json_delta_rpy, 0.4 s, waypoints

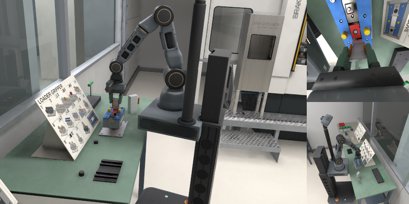R 336 123 1014, 0 0 -100, 97 25 0, 38. Base. Camera -263 1348 1516, 28 -89 -34, -94 -32 6

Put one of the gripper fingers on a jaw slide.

{"arm": {"position": {"x": -0.2, "y": -0.1, "z": -0.2}, "rotation": {"roll": 0.3, "pitch": -0.1, "yaw": 0.0}, "grip": 0.56}, "base": {"forward": 0.1, "left": 0.0, "turn_left": 0.0}}
